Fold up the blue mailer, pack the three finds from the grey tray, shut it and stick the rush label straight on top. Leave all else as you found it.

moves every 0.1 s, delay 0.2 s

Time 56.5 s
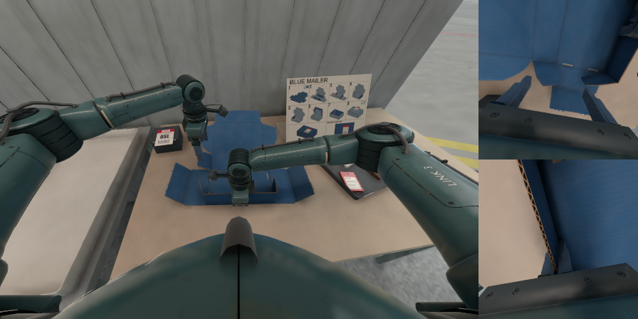C546 R501630322500600502498498600003e571553311 L466599358500600501501501400095e412543307 E500547

L470518504512499488460
L469521504513499487460
L477522506510500489460
L487523508507500493460
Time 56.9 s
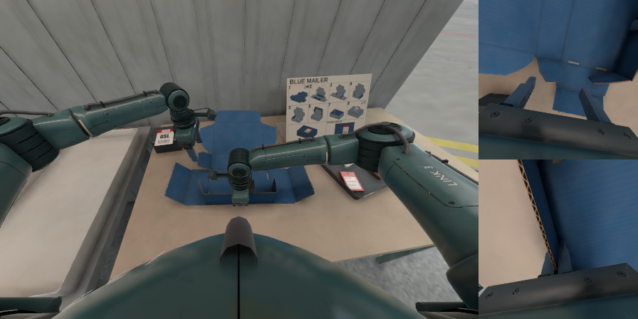C546 R501630322500600502498498600003e571553311 L459603358510599512502512401077e400545300 E500547

L495522509504500496460
L498522509502501497467
L500521510502501498500
L500519509502500498480
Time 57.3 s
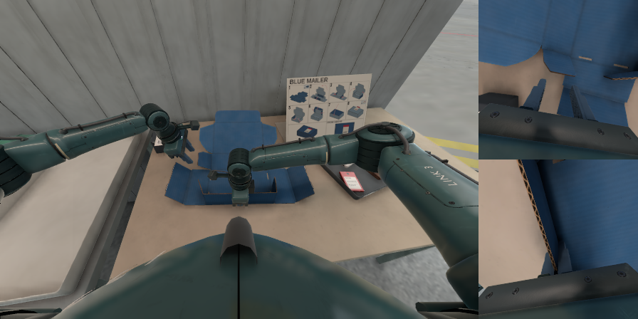C546 R501630322500600502498498600003e571553311 L452612361522595523504523403041e391551292 E500547

L499512506
L500505503
L500502501
L501501500
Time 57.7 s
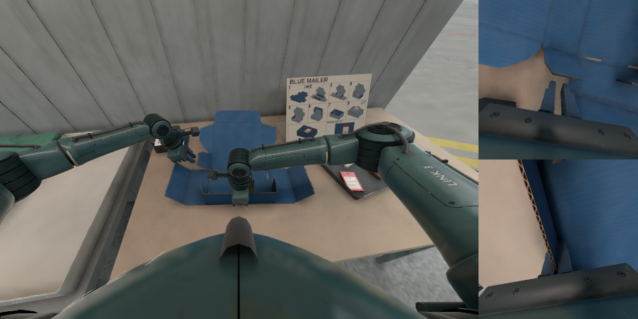C546 R501630322500600502498498600003e571553311 L452619364525593526504526403012e393555292 E500547

L508498499500500500500
L517495498
L521494496
L522495496
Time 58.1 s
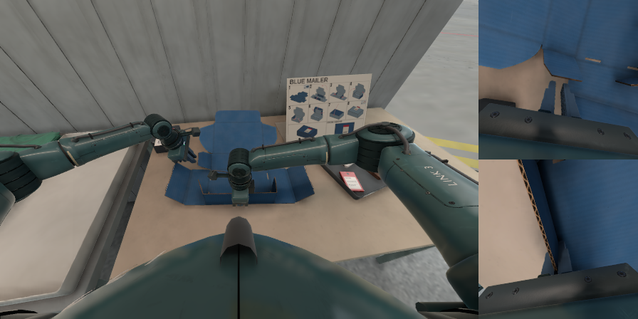C546 R501630322500600502498498600003e571553311 L455618363525593526504526404012e394555293 E500547

L524497499
L526499501e515498512
L525503504
L524506506
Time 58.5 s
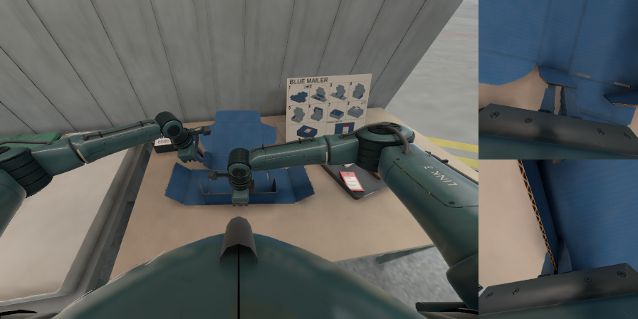C546 R501630322500600502498498600003e571553311 L465616361525593526504526404012e398555297 E500547

L522511509
L519515511
L515518511
L511518510
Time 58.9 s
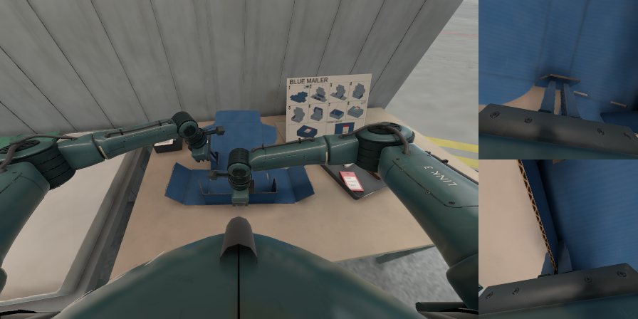C546 R501630322500600502498498600003e571553311 L474618363525593526504526404012e405556301 E500547

L508518509
L506516508
L503511505
L500503502
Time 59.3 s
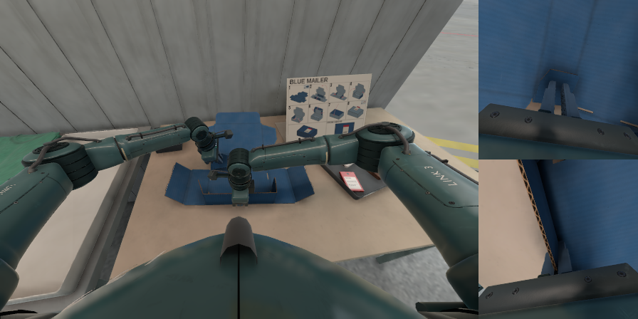C546 R501630322500600502498498600003e571553311 L480625367525593526504526404012e412560303 E500547

L495490496
L489478491
L476473487
L465476483498500500500e464482485
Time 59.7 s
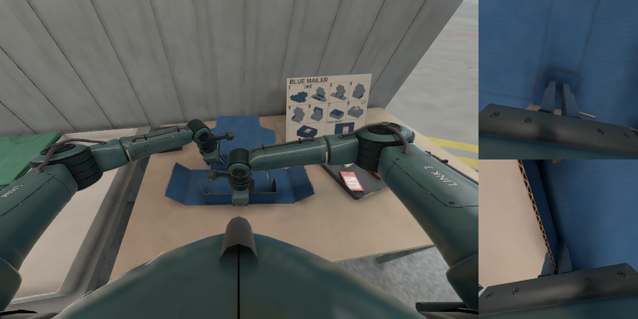C546 R501630322500600501498499600003e571553311 L480625367525593526504526404012e412560303 E500547

L458488478492500499500
L459501471486501498500
L468508462484501496500
L480509453484501494500
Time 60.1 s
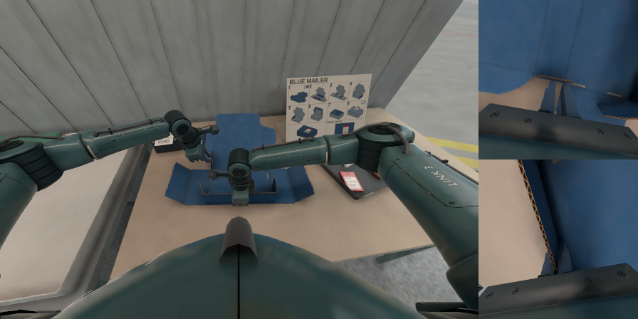C546 R501630322500600502498498600003e571553311 L466615359525594522504522403012e398554297 E500547

L494510451489501493500
L507510457495500493500
L519507476498500495500
L527504496e510503510
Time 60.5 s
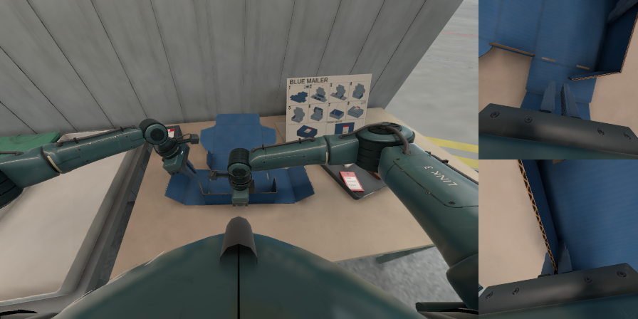C546 R501630322500600502498498600003e571553311 L458618339533594503504502400012e387555286 E500547

L530502504e517501518
L529502502
L525501495
L521501490
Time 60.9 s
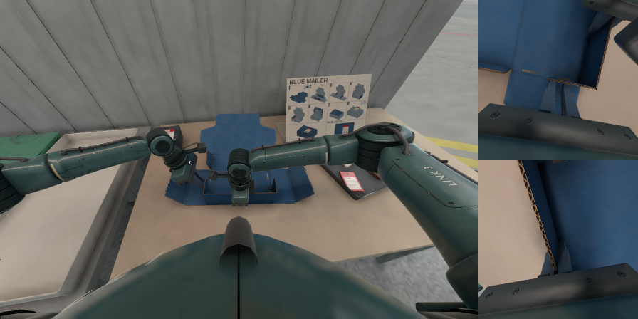C546 R501630322500600502498498600003e571553311 L468620333537593501504500400012e389557288 E500547

L515501487
L510501487500500499500
L505501492
L500501500
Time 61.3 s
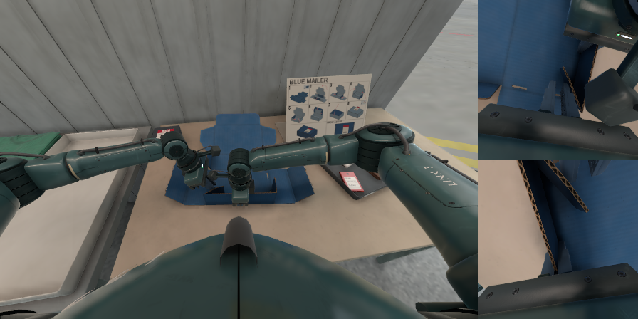C546 R501630322500600502498498600003e571553311 L477620329537593502504500400012e393558291 E500547

L494499511
L486496520500500502518
L477487524499500508500
L473477524499500513540
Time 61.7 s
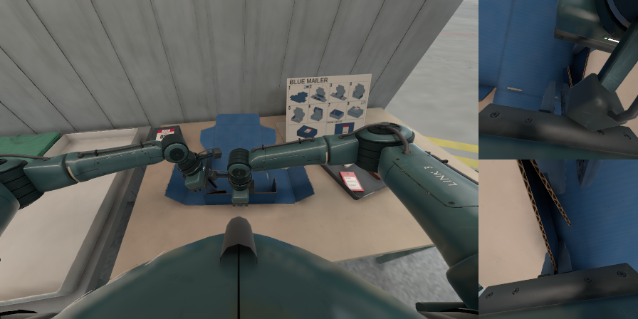C546 R501630322500600502498498600003e571553311 L478619328538593502504500400012e393558291 E500547

L481469524499500515540
L490466526499500516540
L498473535499500514540
L503484542500500512540e536482525
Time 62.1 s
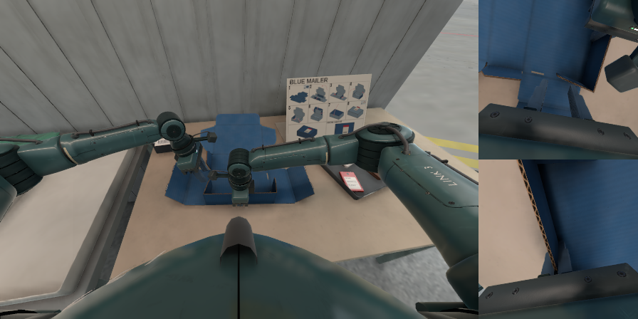C546 R501630322500600502498498600003e571553311 L468610338522598501504500400043e395551295 E500547

L504492539500500510534
L503495531500500507500
L501498519500499504500
hold
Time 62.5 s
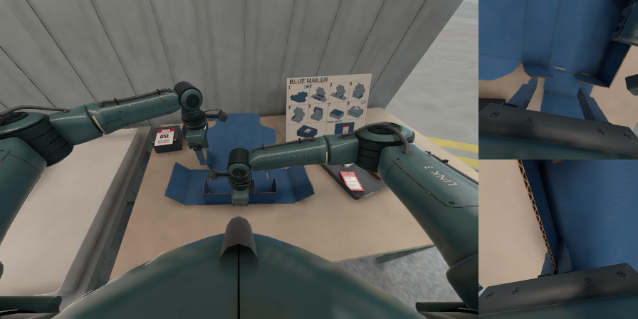C546 R501630322500600502498498600003e571553311 L468600354503600500504500400079e409543306 E500547

L500502502500500500500
hold
L500504502500500500495
L499512505
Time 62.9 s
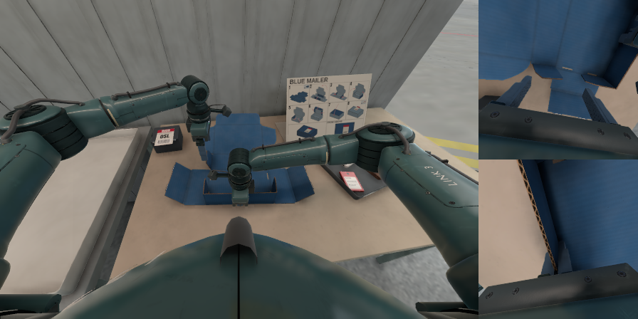C546 R501630322500600502498498600003e571553311 L469599358500600500504500400095e414542308 E500547

L498520508
L497525509
L497528510
L498529511500501499500
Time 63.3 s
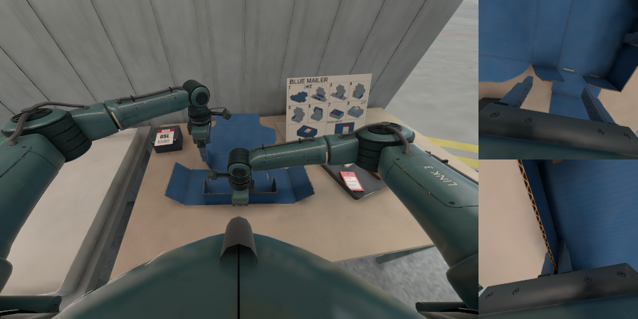C546 R501630322500600502498498600003e571553311 L469604359500600500504500400090e415544308 E500547

L498526509
L498518499
L500509488500500500490
L500498483499500500500e488497496
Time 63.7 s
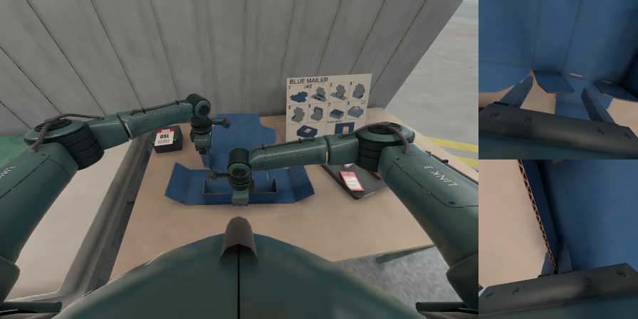C546 R501630322500600502498498600003e571553311 L468615363500600500503500400090e418550308 E500547

L500493480498501500480e488493497
L501494476497502500500
L501497473496502500500
L501502473
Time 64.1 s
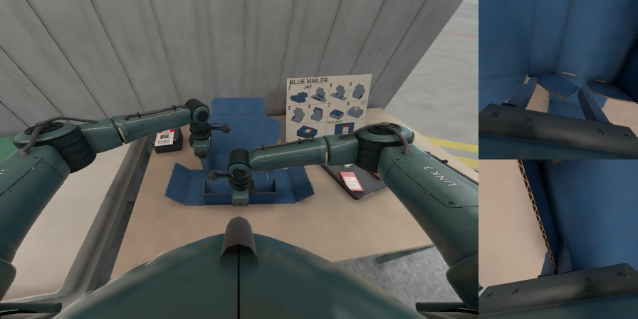C546 R501630322500600502498498600003e571553311 L468615356500600500503500400072e413550306 E500547

L501506474498501500500
L500510479
L500511486500500500500
L500513490501500500500
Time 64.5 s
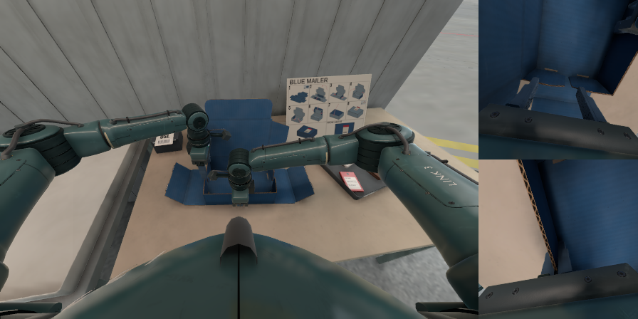C546 R501630322500600502498498600003e571553311 L469614345500600498501498400070e408550304 E500547

L500515491500500500500
L500516492
R500518499
L500516492
